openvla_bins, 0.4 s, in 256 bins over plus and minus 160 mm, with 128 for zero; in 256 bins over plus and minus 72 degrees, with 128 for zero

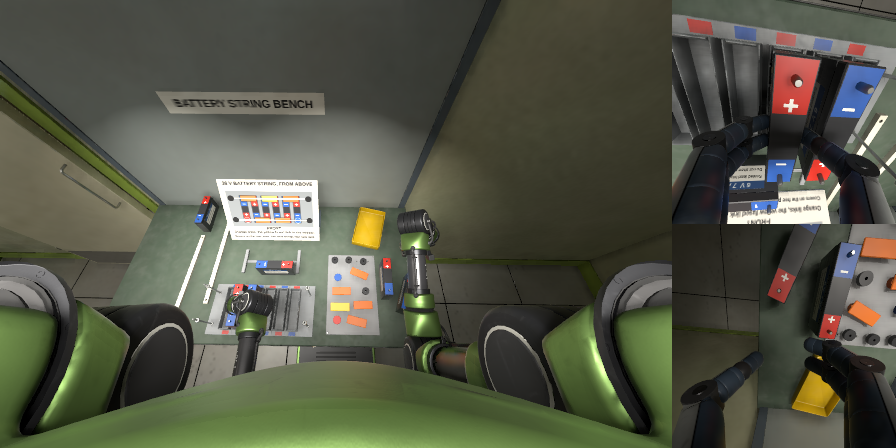R 293 99 845, 0 50 87, -99 15 -9, 44, tips 0 -31 145, 12 30 147, -12 30 147. L -324 302 839, -11 34 93, -99 -6 -10, 28, tips 0 23 145, 12 -22 146, -12 -22 146. Base. Head 0 60. Camera 1834, 0 -50 -87

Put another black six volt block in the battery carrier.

128 128 128 128 128 128 89 128 128 128 128 128 128 128 128 128 129 126 124 128 128 128 73 128 142 132 128 115 132 128 115 132 128 128 128 128 128
